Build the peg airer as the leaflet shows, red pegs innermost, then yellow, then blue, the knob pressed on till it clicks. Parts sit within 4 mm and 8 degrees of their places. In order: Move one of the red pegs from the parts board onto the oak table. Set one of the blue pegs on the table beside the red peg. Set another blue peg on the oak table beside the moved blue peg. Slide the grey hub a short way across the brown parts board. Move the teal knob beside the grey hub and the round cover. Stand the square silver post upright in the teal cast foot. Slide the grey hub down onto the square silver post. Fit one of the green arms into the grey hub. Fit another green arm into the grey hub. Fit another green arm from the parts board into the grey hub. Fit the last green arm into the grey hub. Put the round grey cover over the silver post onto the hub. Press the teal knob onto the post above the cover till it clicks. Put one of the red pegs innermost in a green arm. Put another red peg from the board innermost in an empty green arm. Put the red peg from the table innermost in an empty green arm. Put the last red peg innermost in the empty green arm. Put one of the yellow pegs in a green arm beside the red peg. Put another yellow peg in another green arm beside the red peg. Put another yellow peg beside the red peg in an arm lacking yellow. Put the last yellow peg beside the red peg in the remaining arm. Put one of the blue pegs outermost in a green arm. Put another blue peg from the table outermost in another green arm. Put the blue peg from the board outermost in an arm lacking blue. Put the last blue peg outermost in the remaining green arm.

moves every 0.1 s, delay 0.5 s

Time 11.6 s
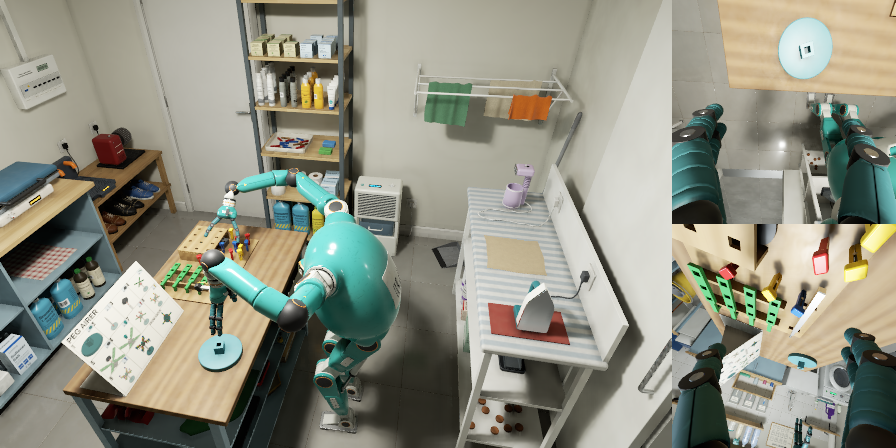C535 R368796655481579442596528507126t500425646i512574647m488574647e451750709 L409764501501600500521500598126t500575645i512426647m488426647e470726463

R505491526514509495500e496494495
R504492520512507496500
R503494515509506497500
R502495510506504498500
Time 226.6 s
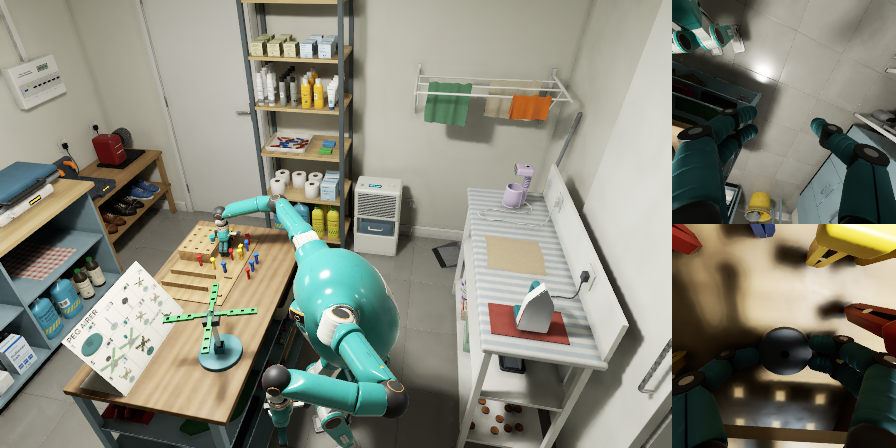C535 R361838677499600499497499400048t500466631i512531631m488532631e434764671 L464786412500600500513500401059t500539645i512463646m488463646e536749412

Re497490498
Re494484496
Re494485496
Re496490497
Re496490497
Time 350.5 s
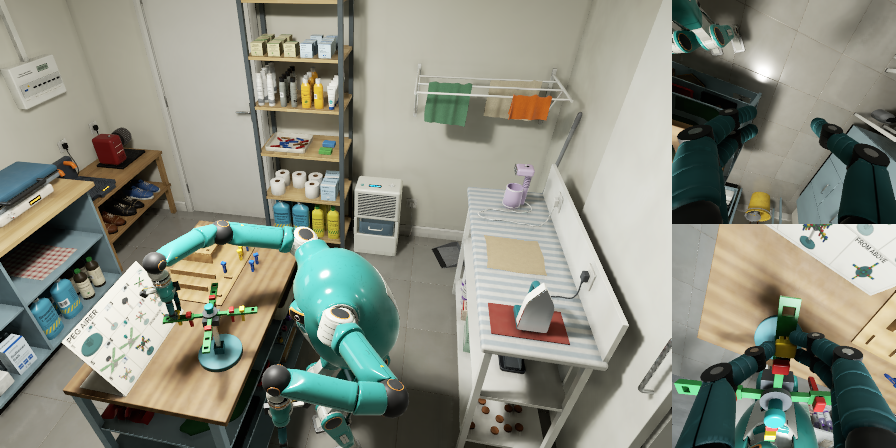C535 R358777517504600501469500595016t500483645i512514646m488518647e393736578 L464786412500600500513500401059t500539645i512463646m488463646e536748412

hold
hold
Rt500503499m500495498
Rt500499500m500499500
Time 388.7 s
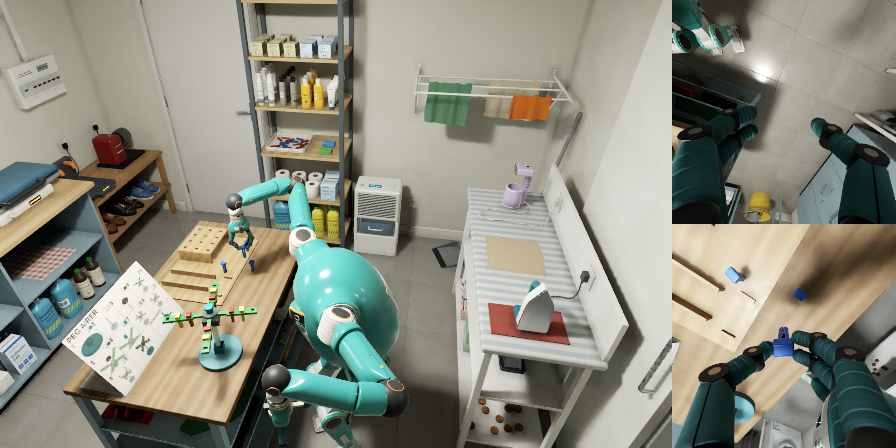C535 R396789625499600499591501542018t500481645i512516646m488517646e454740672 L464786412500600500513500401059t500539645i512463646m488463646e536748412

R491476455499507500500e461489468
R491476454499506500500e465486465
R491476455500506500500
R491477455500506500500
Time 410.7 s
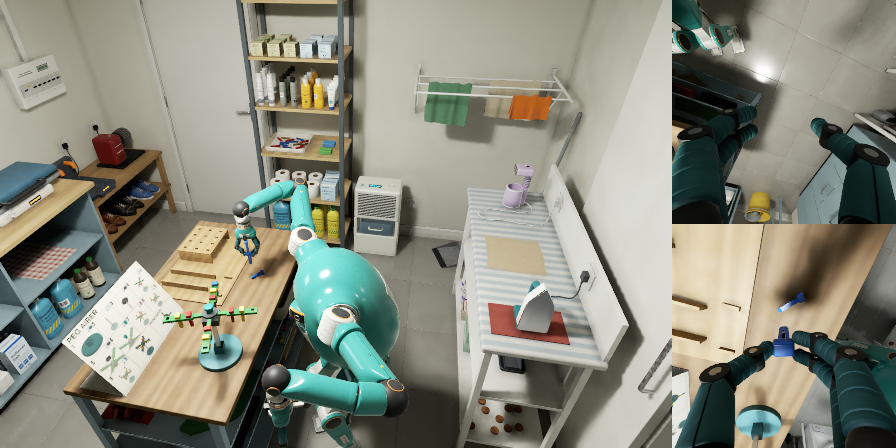C535 R403796622499600501599501516018t500481645i512517646m488517647e459744673 L464786412500600500513500401059t500539645i512463646m488463646e536748412

R511479450499478500500t500510496i500492497
R512479450500477499500e458477461
R511479451500477499500t500509496m500492497
R511478450500478500500i500493497
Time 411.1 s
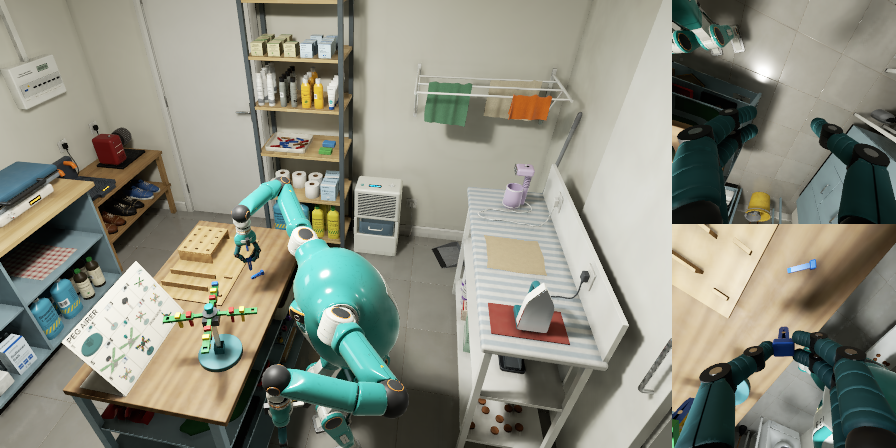C535 R408787600499600502588500548018t500481645i512517647m488517647e441739668 L464786412500600500513500401059t500539645i512463646m488463646e536748412

R511479450499478500500t500510496
R511479451499478500500t500512496i500492497m500491497e478479448
R511478451500478500500t500513496i500491497m500490497
R512478450500478500500
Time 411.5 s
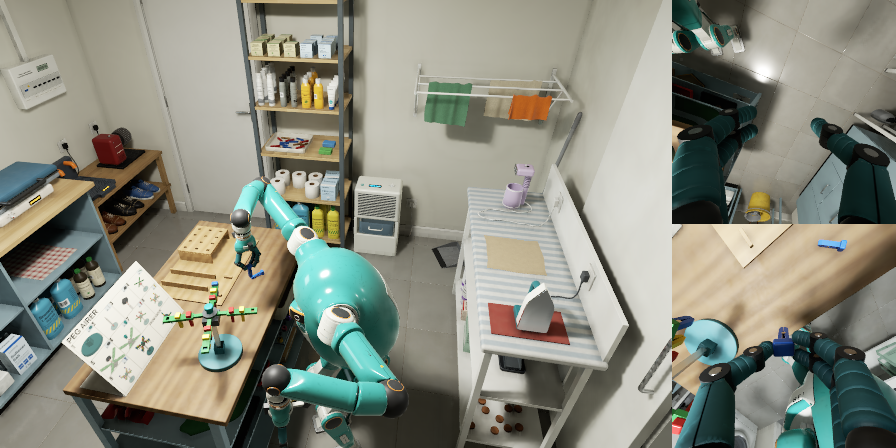C535 R413777578498600502567500575019t500481645i512517647m488517647e421731654 L464786413500600500513500401059t500539645i512463646m488463646e536748412

R512479450500478500500i500490497
R511480450499477500500e495487446
R511481450499477500500t500511496i500491497e499489446
R510495458500481500500m500490497e498496456
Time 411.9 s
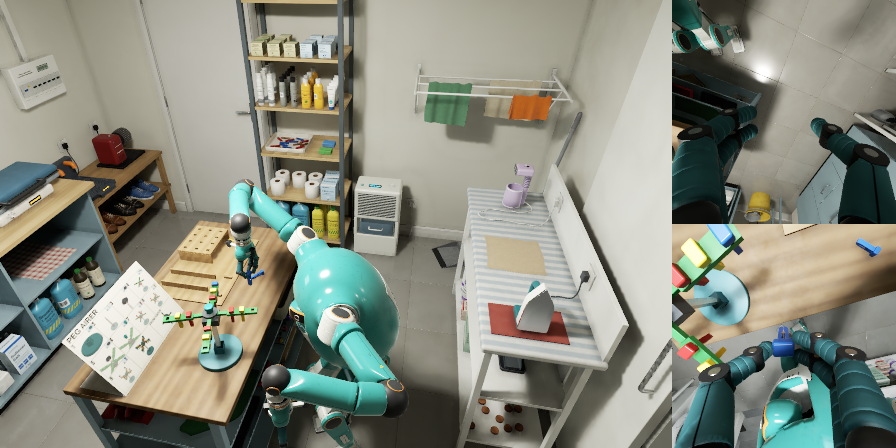C535 R417768557497600501539500592018t500481645i512517646m488517646e408722632 L464786413500600500513500401059t500539645i512463646m488463646e536748412

R507519472500488500500t500510496i500492497m500491497e495505472
R503528487499494500500e493511487
R501516496e495508496
R500504500e499502500
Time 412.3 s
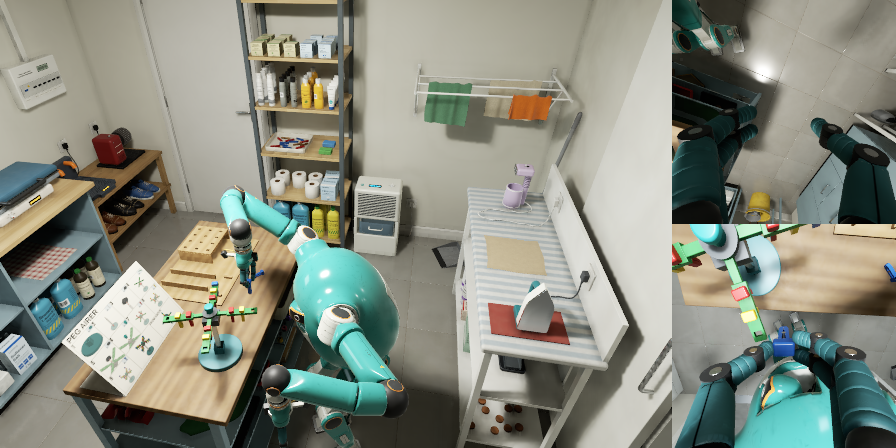C535 R422759535497600501506499600018t500481645i512517647m488517647e402715608 L464786412500600500513500401059t500539645i512463646m488463646e536748412

R500500501500500500500
hold
hold
hold
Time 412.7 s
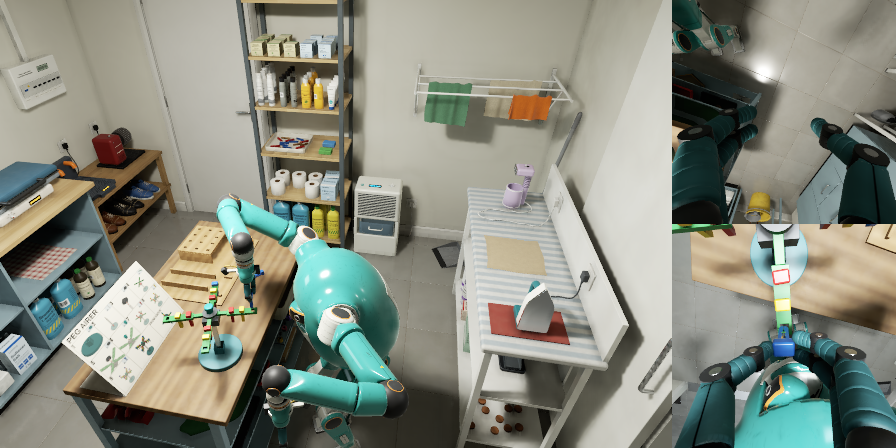C535 R425765525497600501489499599019t500481645i512517646m488517647e401716594 L464787412500600500513500401059t500539645i512463646m488463646e536748412

hold
R500501500500499500500
R500503501499498500500
R500504501499498499500
R500503502
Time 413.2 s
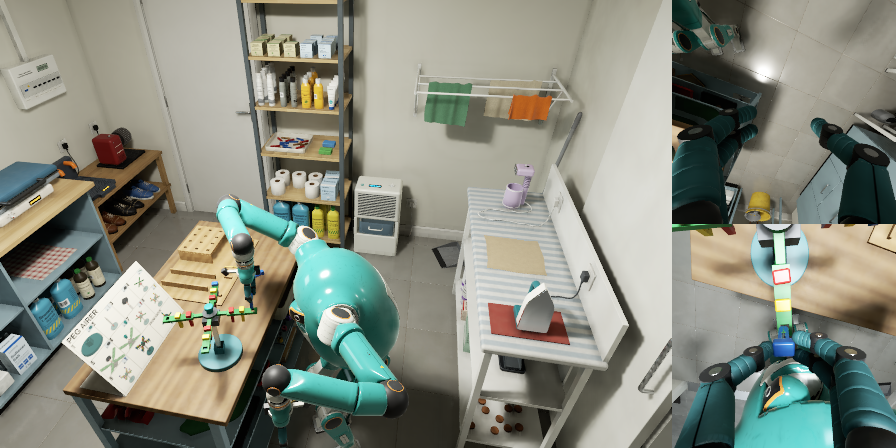C535 R425765525497600501489499599019t500481645i512517646m488517647e400716594 L464786412500600500513500401059t500539645i512463646m488463646e536749412

R500504501500499500500
R500505500
R500506500
R500506500
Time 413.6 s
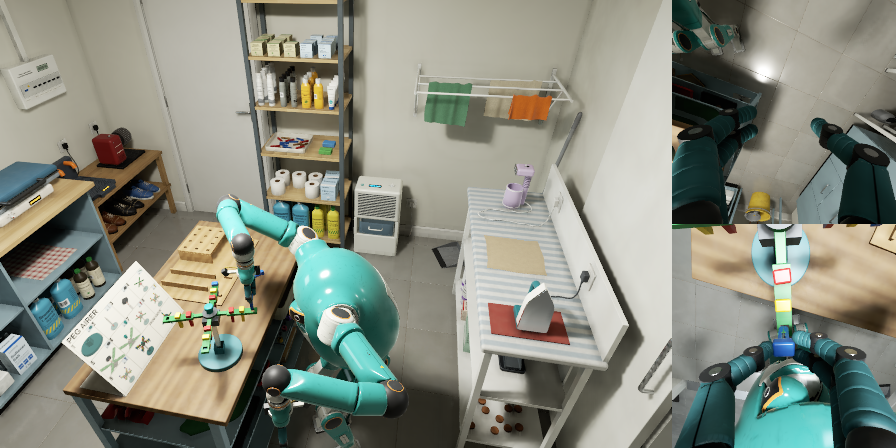C535 R425766525497600500487500599019t500481645i512517646m488517647e400717594 L464786412500600500513500401059t500539645i512463646m488463646e536749412

R500504500
R500502500
R500501500
hold
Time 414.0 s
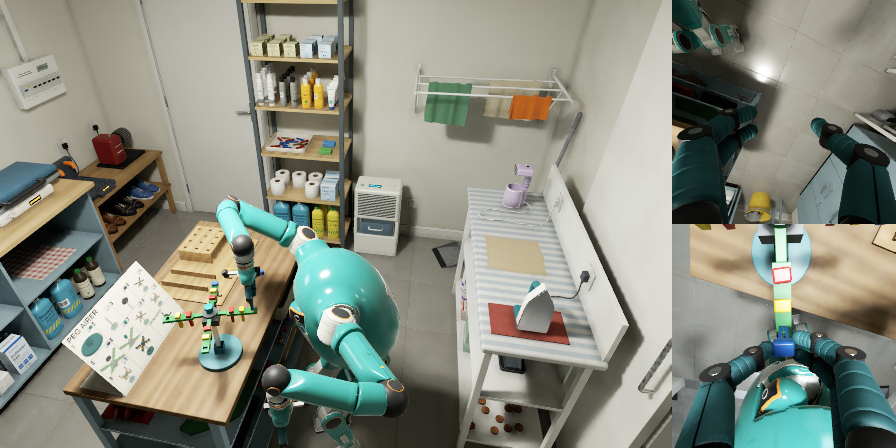C535 R425768525497600500486500599019t500481645i512517646m488517647e399718595 L464786412500600500513500401059t500539645i512463646m488463646e536749412

hold
hold
hold
R500506500
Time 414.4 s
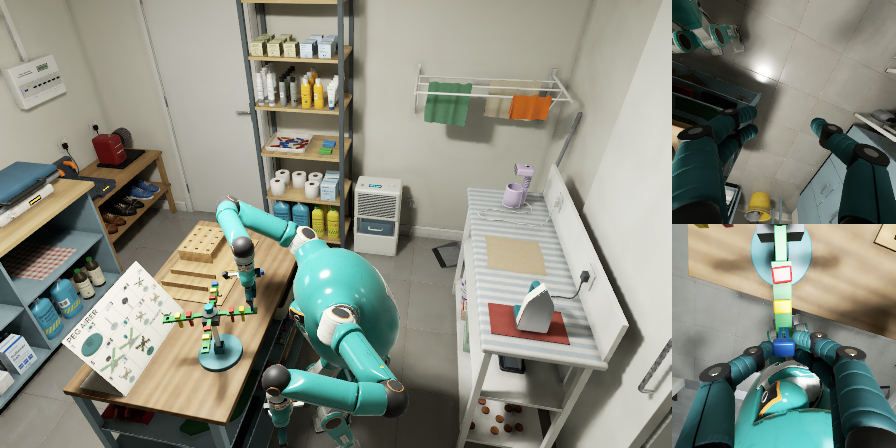C535 R425769525497600500486500599019t500481645i512517646m488517647e399719595 L464786412500600500513500401059t500539645i512463646m488463646e536749412

R500513500
R499517500
R499516500
R500515501
R500514500
R500511500
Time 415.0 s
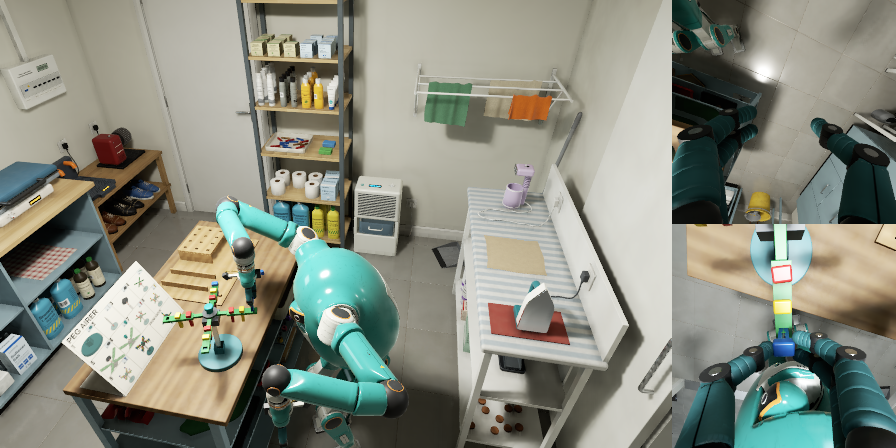C535 R425771525497600500486500599019t500481645i512517646m488517647e398719594 L464786412500600500513500401059t500539645i512463646m488463646e536749412

R500508500
R500505500
hold
hold
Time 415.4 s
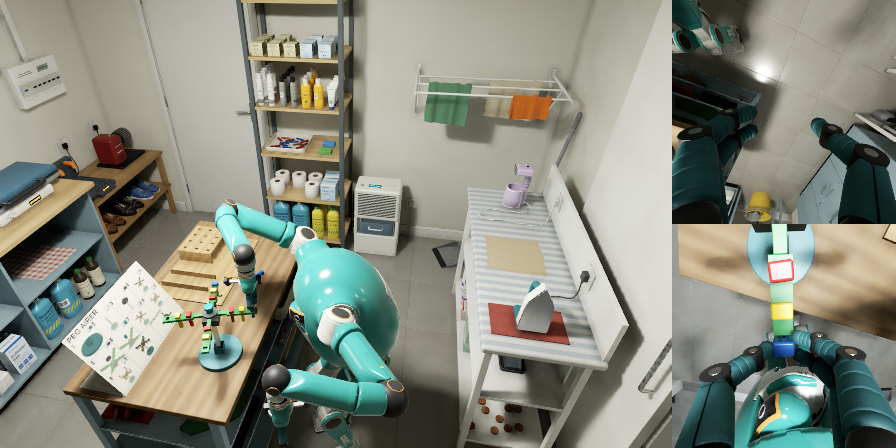C535 R424778525497600500486500599019t500481645i512517646m488517647e397722594 L464786412500600500513500401059t500539645i512463646m488463646e536749412

hold
Rt500505498i500496499m500495498
Rt500501500i500499500m500499500
Rt500499500i500502500m500502500
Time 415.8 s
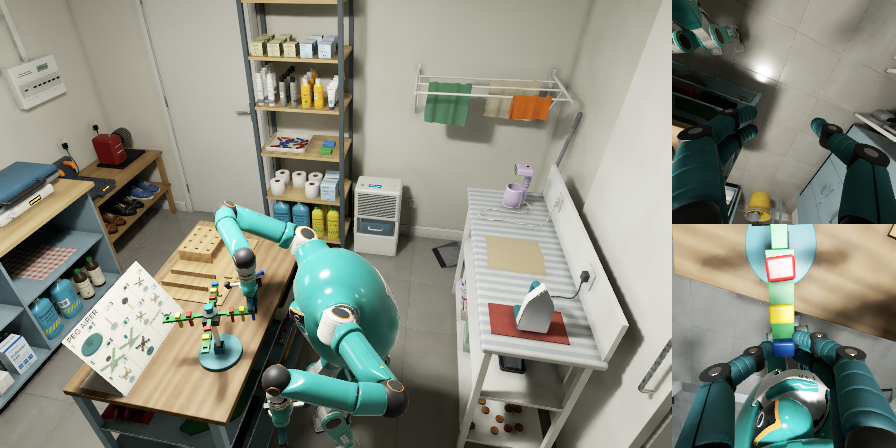C535 R424781525497600500486500599019t500481645i512517646m488517647e396724594 L464786412500600500513500401059t500539645i512463646m488463646e536749412

Rt500498500i500503500m500503500
Rt500496500i500504500m500504500
Rt500494500i500506500m500507500
hold
Rt500497500m500504500
hold
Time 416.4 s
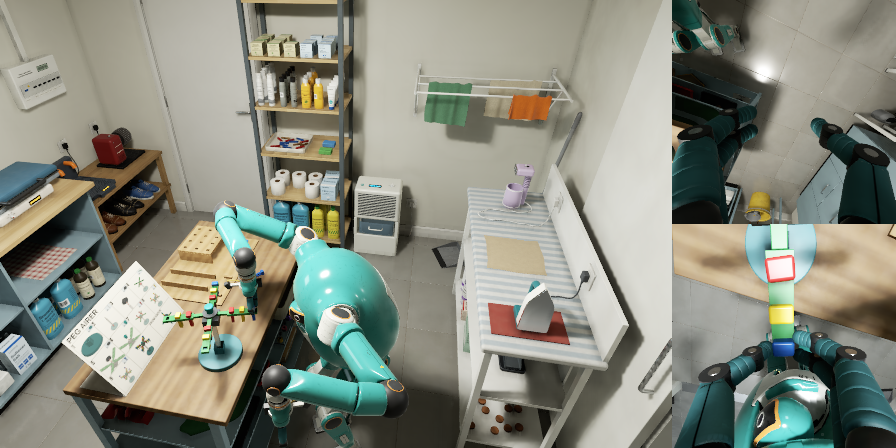C535 R424781525497600500486500599021t500480646i512518647m488518647e396724594 L464786412500600500513500401059t500539645i512463646m488463646e536749412

hold
hold
hold
R500499500
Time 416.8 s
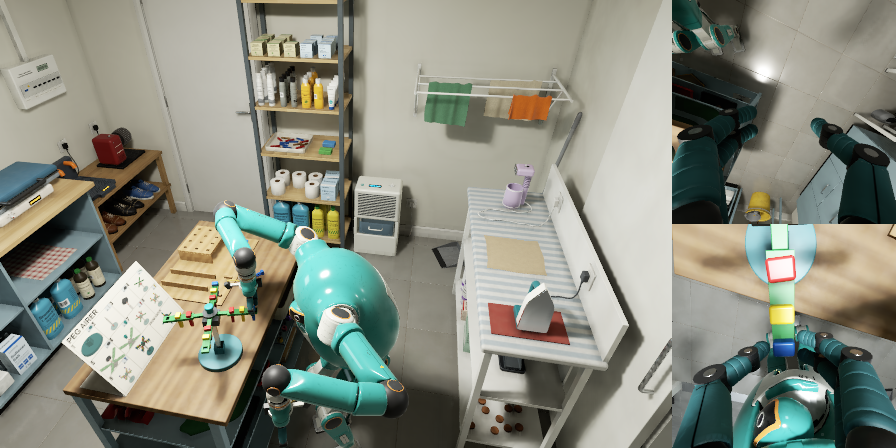C535 R424781525497600500486500599032t500475646i512523647m488524647e396724594 L464786412500600500513500401059t500539645i512463646m488463646e536749412

hold
R500487500
R499466502e509484504
R496463513e509484517
R492480531500501500500e505494535
R488500546
R486510551
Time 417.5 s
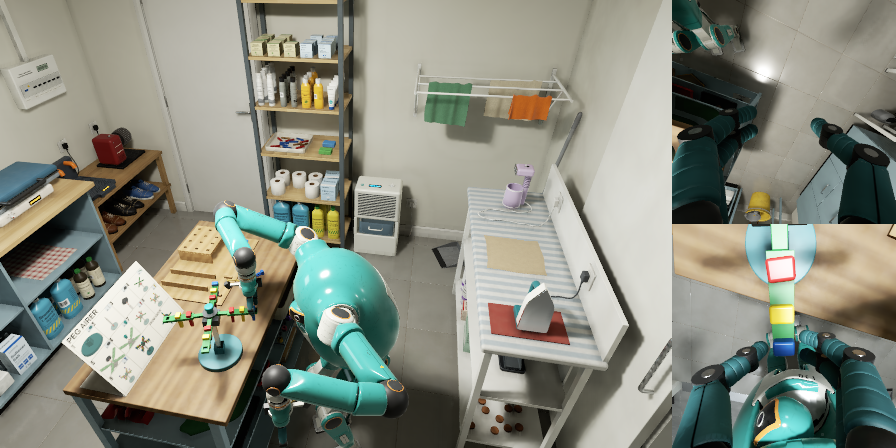C535 R424781525497600500486500599034t500474646i512525647m488525647e396724594 L464786412500600500513500401059t500539645i512463646m488463646e536749412

R487514551500501500500
R488515550
R487515551501501499500e518517557
R487516551e525515557
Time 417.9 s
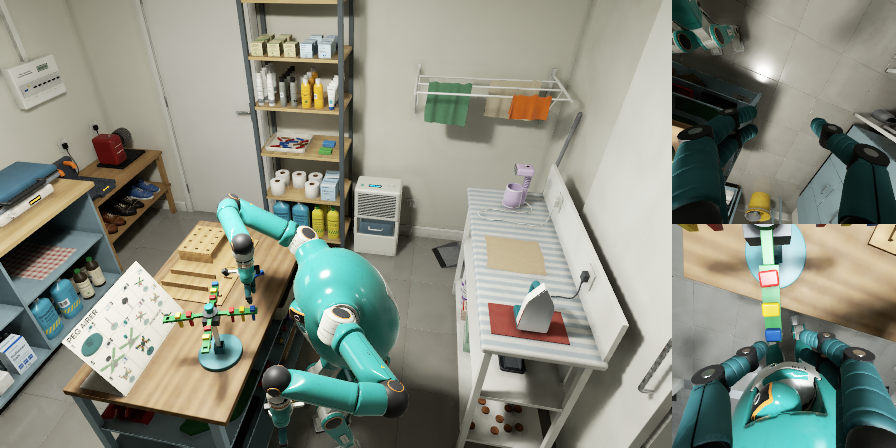C535 R423769532497600499487500599034t500474646i512525647m488525647e399719602 L464787412500600500513500401059t500539645i512463646m488463646e536748412

R487516551
R487515550500501500500
R487515551
R487515550500501500500
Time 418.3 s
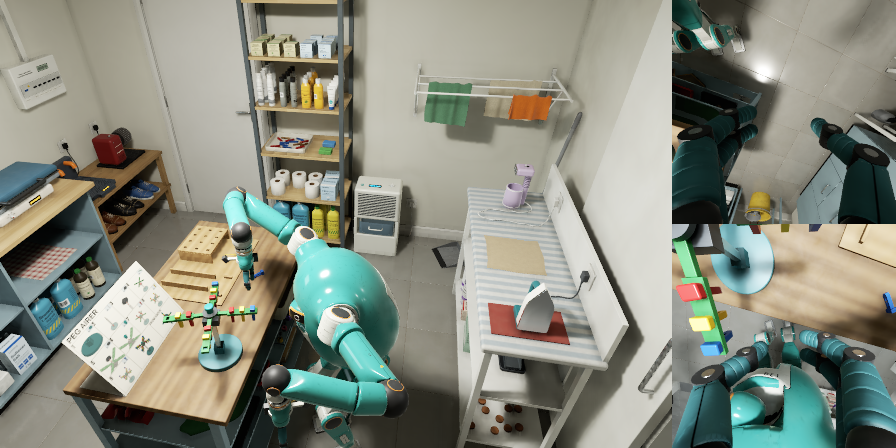C535 R417774553497600499488501599034t500474646i512525647m488525647e402726626 L464786412500600500513500401059t500539645i512463646m488463646e536748412

R488515550
R488515550
R487515551501501500500
R487515551e546506518
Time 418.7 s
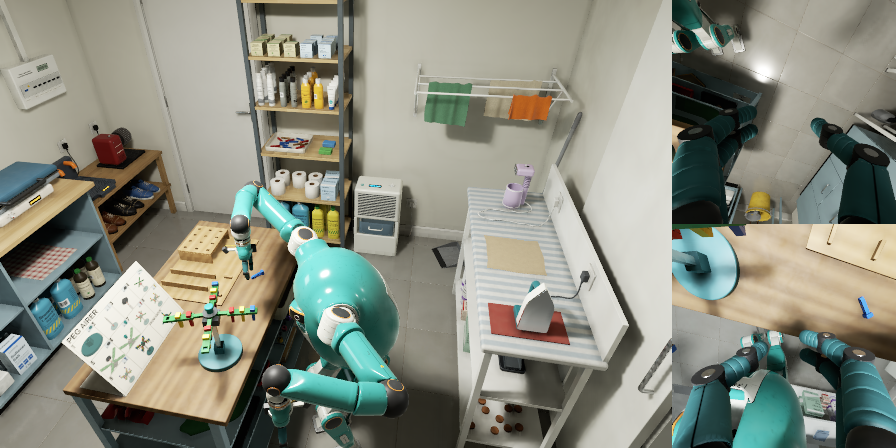C535 R412781576498600499489501599034t500474646i512525647m488525647e415733650 L464786412500600500513500401059t500539645i512463646m488463646e536748412

R487515550500501500500
R487515550
R487516551501501500500
R487516550
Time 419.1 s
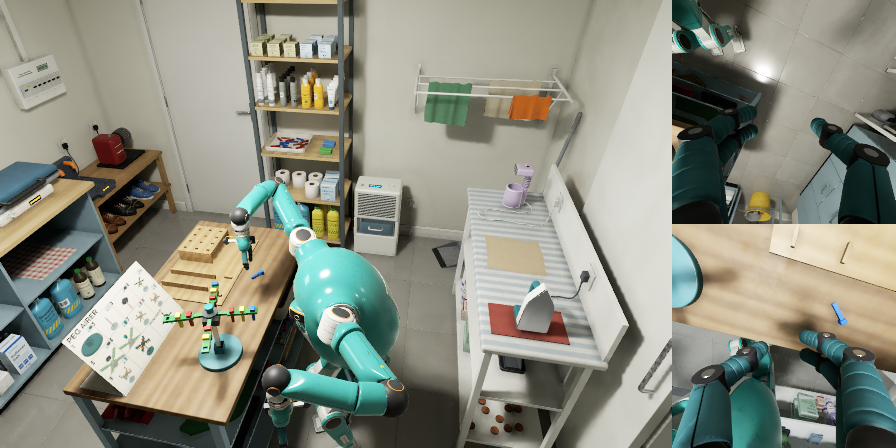C535 R407788597498600499490501600034t500474646i512525647m488525647e437738666 L464786413500600500513500401059t500539645i512463646m488463646e536748412

R487515550e519502502
R487515550500501500500e514504502
R487515550e509502501
R487515550e504500501
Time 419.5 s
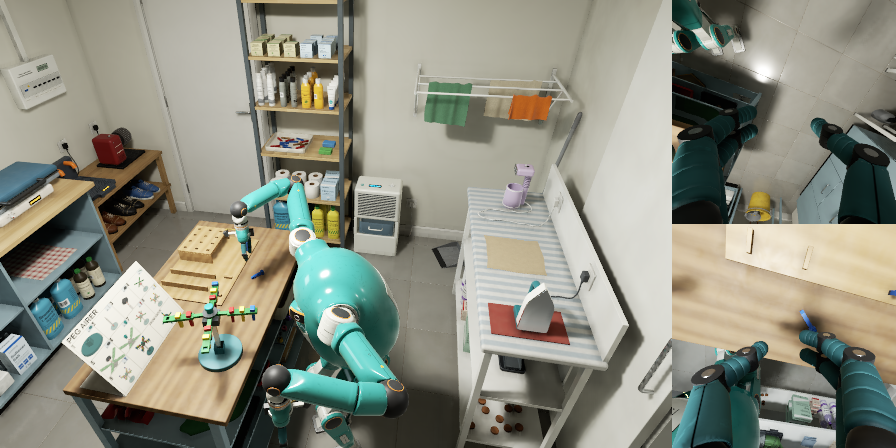C535 R401795620499600499492501600034t500474646i512525647m488525647e456740672 L464786412500600500513500401059t500539645i512463646m488463646e536748412

R487516550501501500500
R487516550
R487515549
R488513546500501501500e490504500
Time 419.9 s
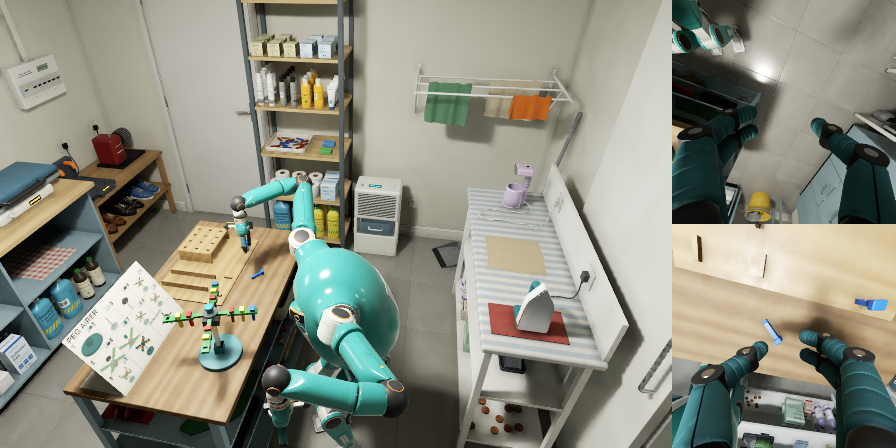C535 R396801642499600499493501600034t500474646i512525647m488525647e464740673 L464786412500600500513500401059t500539645i512463646m488463646e536749412

R491510535
R496505516
R499501503
R500500499501500500500
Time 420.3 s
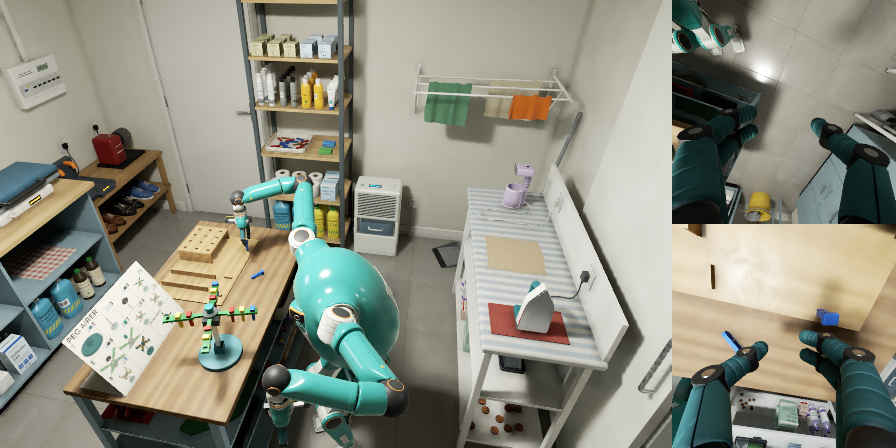C535 R391808664500600499494501600034t500474646i512525647m488525647e464740673 L464786412500600500513500401059t500539645i512463646m488463646e536748412

hold
hold
hold
hold
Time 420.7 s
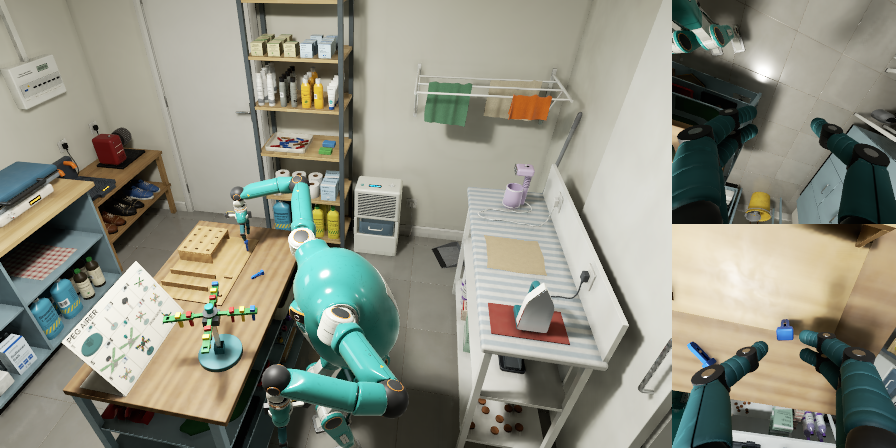C535 R387812678499600498495502600034t500474646i512525647m488525647e461741673 L464786413500600500513500401059t500539645i512463646m488463646e536748412

R499512500501500500500
R498523501
R499523500501500500500
R500516500
R501509500
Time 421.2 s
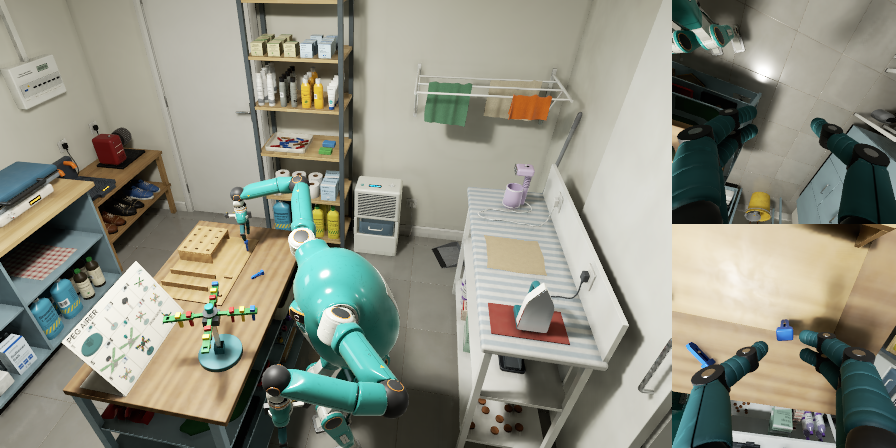C535 R387813678499600499495501600034t500474646i512525647m488525647e461741673 L464786412500600500513500401059t500539645i512463646m488463646e536748412

hold
hold
hold
hold
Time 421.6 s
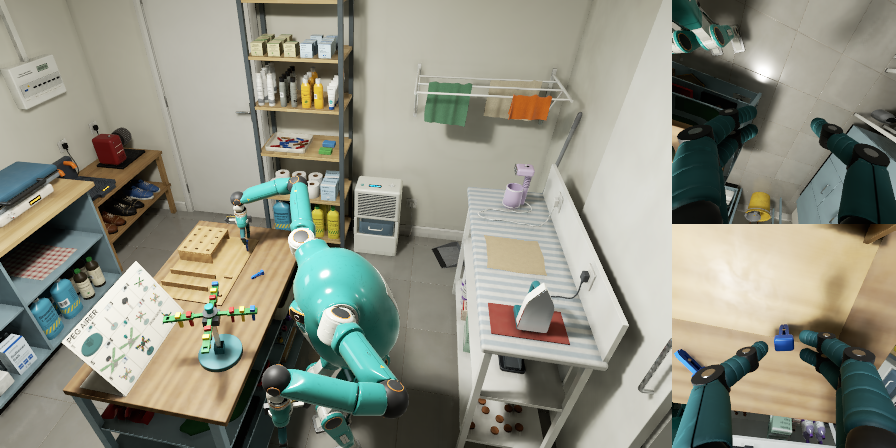C535 R387820678500600500495500600034t500474646i512525647m488525647e458741673 L464786412500600500513500401059t500539645i512463646m488463646e536748412

Rt500505500i500494500m500494500
hold
Rt500505500m500494500
Rt500505500i500494500m500494500
Rt500503500i500499500m500498500
Rt500505499i500496499m500496499
